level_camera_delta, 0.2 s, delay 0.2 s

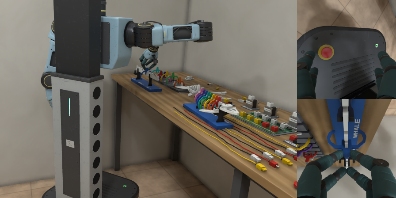R 3 291 1732, -23 82 53, -92 0 -40, 9, tips 18 -12 131, 19 13 131, -19 7 129, -19 -7 129. L -294 828 1530, 53 85 -5, 76 -49 -43, 112, tips 19 66 131, 19 -66 131, -19 -66 131, -19 66 131. Base. Camera 1173, 1 27 96, 100 -5 0

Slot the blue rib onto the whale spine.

R500501500500500500499t500498500i500501500m500500500r500499500 L500500500 B500500500
